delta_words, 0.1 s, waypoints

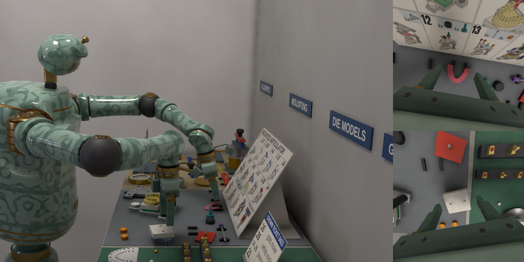R -73 494 1258, 0 100 0, 27 0 -96, 80. L 82 515 1539, 27 96 1, 0 1 -100, 75. Base. Camera 1426, 1 19 98, 100 -3 0

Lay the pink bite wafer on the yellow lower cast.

R right 1 up 1 tipaway 0 L down 32 tipaway 1 tipleft 2 B500500500
